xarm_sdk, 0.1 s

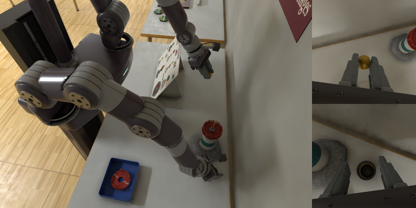R 593 -43 80, 43 44 -79, 72 -70 0, 58. L 450 273 302, 51 11 -85, -15 -97 -22, 24. Base. Camera 501 -413 917, -26 56 -78, 92 39 -3
right.set_servo_cartesian([593.5, -43.0, 79.9, 179.8, -38.2, 45.8])
right.set_gripper_position(525)
left.set_servo_cartesian([450.2, 273.3, 302.2, -165.8, -28.7, -15.7])
left.set_gripper_position(219)
base.move(0.0, 0.0, 0.0)

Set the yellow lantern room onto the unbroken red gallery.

right.set_servo_cartesian([593.6, -43.8, 63.7, 179.7, -38.3, 45.8])
left.set_servo_cartesian([450.5, 273.1, 302.3, -165.7, -28.8, -15.7])
left.set_gripper_position(139)
base.move(0.1, 0.0, 0.0)
